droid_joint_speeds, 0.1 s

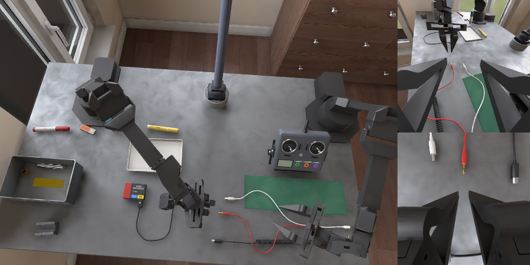R joints 45 42 64 16 55 126, 452 -14 42, 7 39 -92, 100 2 9, 14. L joints 12 34 74 66 93 72, 476 193 175, -37 -85 -37, -93 37 5, 48. Camera 579 -45 999, -39 -1 -92, -7 100 1

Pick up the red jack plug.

[0.02, 0.07, -0.10, -0.03, -0.01, 0.12, 0.78, 0.00, 0.00, 0.00, 0.00, 0.00, 0.00, 0.27]
